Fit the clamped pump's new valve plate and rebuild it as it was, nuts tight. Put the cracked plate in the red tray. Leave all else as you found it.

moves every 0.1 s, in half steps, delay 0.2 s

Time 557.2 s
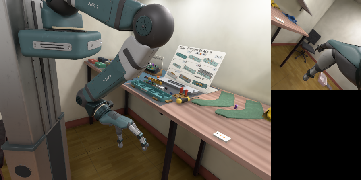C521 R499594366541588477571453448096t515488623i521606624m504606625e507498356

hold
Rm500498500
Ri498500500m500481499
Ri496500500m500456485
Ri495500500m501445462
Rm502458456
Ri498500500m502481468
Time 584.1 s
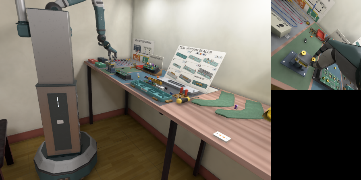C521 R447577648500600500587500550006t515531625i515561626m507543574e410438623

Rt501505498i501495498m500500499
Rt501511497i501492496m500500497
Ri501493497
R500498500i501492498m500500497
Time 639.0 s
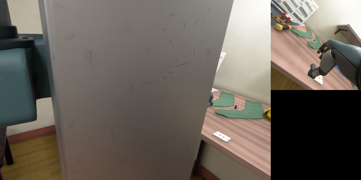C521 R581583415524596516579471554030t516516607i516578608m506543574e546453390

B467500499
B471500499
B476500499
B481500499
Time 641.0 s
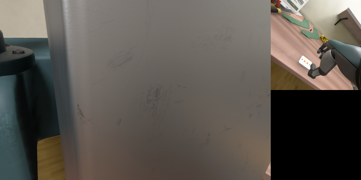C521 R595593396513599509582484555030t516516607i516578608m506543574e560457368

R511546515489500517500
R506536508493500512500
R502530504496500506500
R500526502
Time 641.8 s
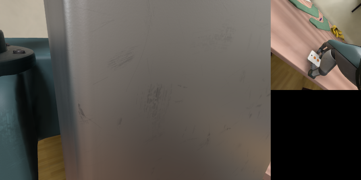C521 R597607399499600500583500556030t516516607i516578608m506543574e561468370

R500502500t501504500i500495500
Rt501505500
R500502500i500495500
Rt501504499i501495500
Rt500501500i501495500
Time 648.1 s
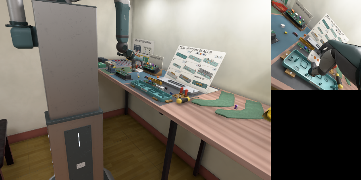C521 R506574548518598511582479553023t517520607i517572608m506543568e466441518

B574500501
B573500501
B570500501
B568500501
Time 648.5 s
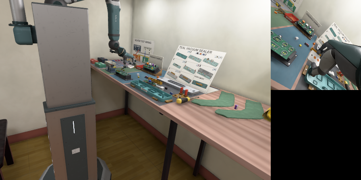C521 R489574575517598511582479553023t517520607i517572608m506543568e449441545

B565500501
B563500501
B561500501
B558500501
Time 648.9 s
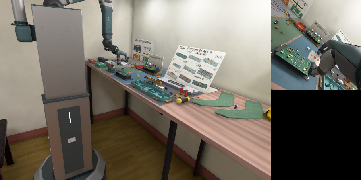C521 R474574600517598511582479553023t517520607i517572608m506543568e434441570

B555500501
B551500501
B548500501
B545500501
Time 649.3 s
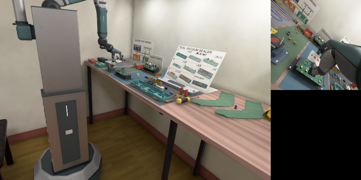C521 R461574622517598511582479553023t517520607i517572608m506543568e422441592

B542500501
B538500501
B533500501
B529500500
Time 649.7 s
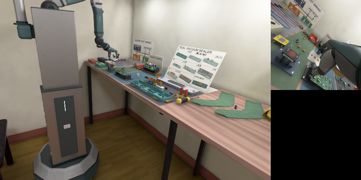C521 R451574639517598511582479554023t517520607i517572608m506543568e412441608

B525500500
B522500500
B518500500
B513500500
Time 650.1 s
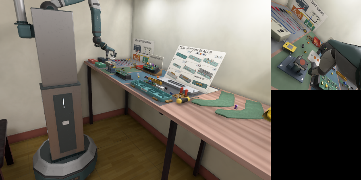C521 R445574649517598511582479554023t517520607i517572608m506543568e405441619

B508500500
B504500500
hold
hold
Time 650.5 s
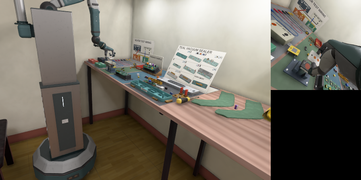C521 R441574655517598511582479554023t517520607i517572608m506543568e402441624

R500502500500500502500
R506510496493500510500
R512518495487502519500
R514520493485502523500
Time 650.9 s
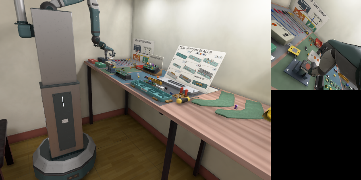C521 R441575655516598511582481554023t517520607i517572608m506543568e402441625

R512518493485502523500
R506512496
R502504498
hold
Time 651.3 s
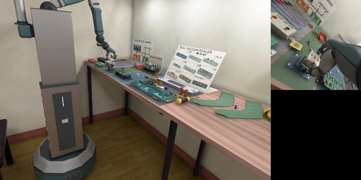C521 R443579653501600500584499554023t517520607i517572608m506543568e402441623

hold
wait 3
R500500500500500502500
hold
R500502500500500500500
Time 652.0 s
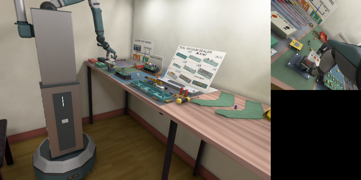C521 R443579653501600500584500554023t517520607i517572608m506543568e402441623

R500504500
R500506500
R500506500
R498506500
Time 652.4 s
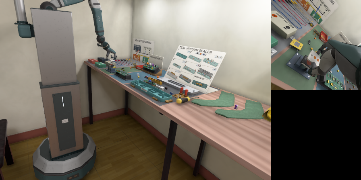C521 R443580653500600500584500554023t517520607i517572608m506543568e403441623

R498506500
R500506500
R500508500
R500510500
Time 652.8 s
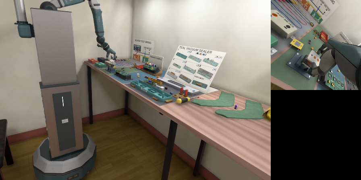C521 R443581653500600500584500554023t517520607i517572608m506543568e403443624

R500510500
R500510500
R500510500
R500510500
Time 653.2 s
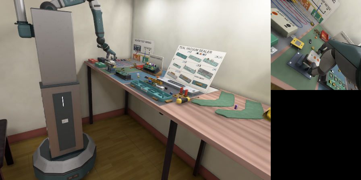C521 R443583653500600500584500554023t517520607i517572608m506543568e404444624

R500510500
R500510500
R500510500
R500510500
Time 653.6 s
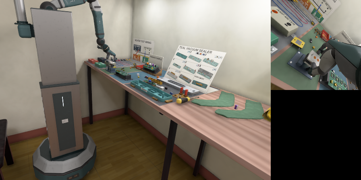C521 R443585653500600500584500554023t517520607i517572608m506543568e404446624

R500512500
R500512500
R500510500
R500510500
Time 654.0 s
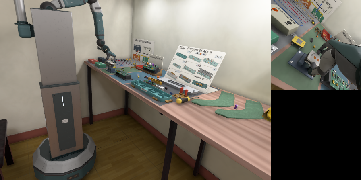C521 R443588653500600500584500554023t517520607i517572608m506543568e405448625

R500510500
hold
R500502500
hold
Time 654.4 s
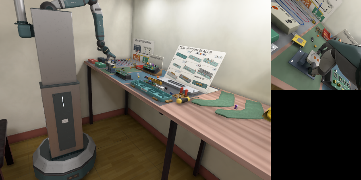C521 R443590653500600500584500554023t517520607i517572608m506543568e406451625

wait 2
Rt501502500
Rt501501502i499501505
Rt501494511i498512514m500500502
Rt498481517i497525516m500500504
Rt497475514i500529509m500500506
Rt499476506i501519502m500500505
Rt501484500
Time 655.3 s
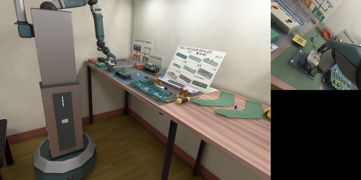C521 R443590653500600500584500554044t517509621i514592624m506543570e406451625

Rt500492499i500503500
Ri500501500
hold
hold
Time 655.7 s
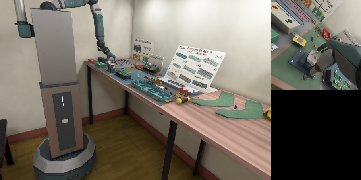C521 R443590653500600500584500554071t516489623i515605624m506543574e406451625

R500484500t500510502i500495502
R500466500t500517502i500489502
R498456500t500515501i500489501
R498452500t500510500i500488500
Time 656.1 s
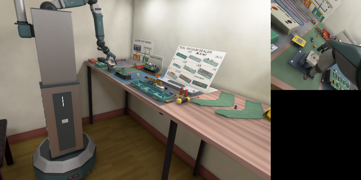C521 R443588653500600500584500554065t515493624i515603625m506543574e406450625

R500452500t500507499i500490499
R502452500i500495500
R502454502t500501500i500499500
R502458508502500498500t500505500i500495500m500500499
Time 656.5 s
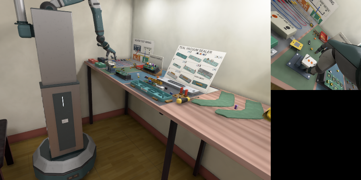C521 R443578653500600500584500554043t515507624i515587625m506543574e402441623

R502472528506496492500t500501500i500499500m500501500
R505486550509492484500t500504500i500496500m500500499
R508496575515488479500t500499500i500499500m500500501
R507500589517486475500i500499500
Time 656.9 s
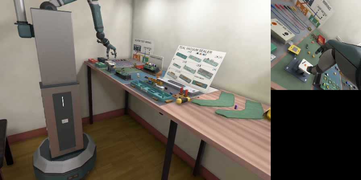C521 R444570659506600504583493556039t515510624i515585625m506544574e398435623

R501512588515486479500
R500524578509486486500
R501546554496490502500
R502566530485494515500
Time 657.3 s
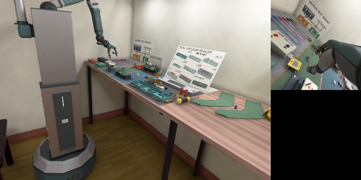C521 R446572676519597515575476562039t515510624i515584625m506543575e398444632

R501574512479496521500
R502570506479496521500
R500558502485498515500
R500544500491498510500
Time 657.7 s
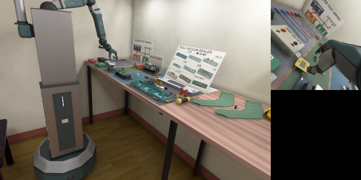C521 R446585680508600504574492567039t515510624i515584625m506543575e399451635

R500524500
hold
R500500500500500500500
hold
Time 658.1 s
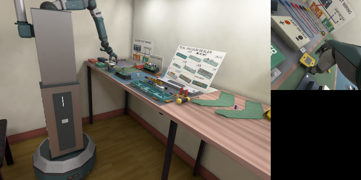C521 R446593680502600498573500568039t515510624i515584625m506543575e401459637

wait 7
R498500500
hold
hold
hold
R496514504500498500500t500505500i500495500
R492528508498496498500
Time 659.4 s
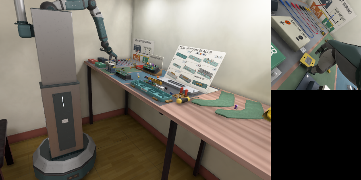C521 R446593680502600498573500568039t515510624i515584625m506543575e401459637

R494534506i500495500
R498528502500498500500t500504500i500495500
R498516500i500495500
Rt500504500i500495500
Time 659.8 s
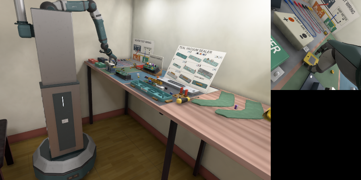C521 R445599681502600497572500569031t515515624i515578625m506543575e401464638

Rt500504500i500495500
Rt500504500i500495500
Rt500502500i500498500m500500499
R502498500500500500500t500506499i501494499m500500498
Rt500510498i501491498m500500497
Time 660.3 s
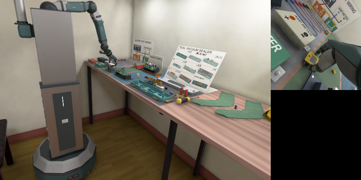C521 R444600681502600497572500569026t515517625i515573626m506543575e401465638

R500494500i501490498m500500497
R500482500t501511498i501489498m500500497
R500468500502500498500m500500497
R498460500506502494500m500500497
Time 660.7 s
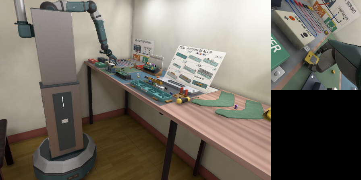C521 R444598681502600497572500569025t515518624i515572625m506544571e401463638

R496452498511502491500m500500497
R496436498515502485500
R498422496521504481500m500500497
R497416490523506479500
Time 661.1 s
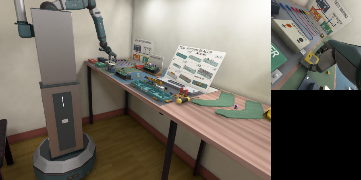C521 R444589681507600503572493569025t515519624i515572625m506544568e400458637

R497420482519506483500m500500497
R500440460508508494500
R504466436496510506500
R505488418485512517500m500501499
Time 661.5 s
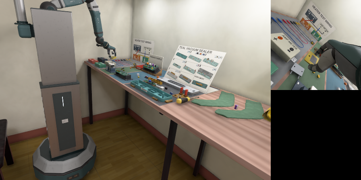C521 R444571677520597516574474563025t515519624i515572625m506544564e397443632

R503500410481514523500
R501504420483512523500
R498508436485508517500
R499510456489506511500
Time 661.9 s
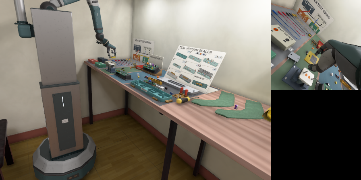C521 R444570661509599505581489558025t515519624i515572625m506545563e398437626

R500516472494504508500
R501520486496502506500
R502522494
R502516498
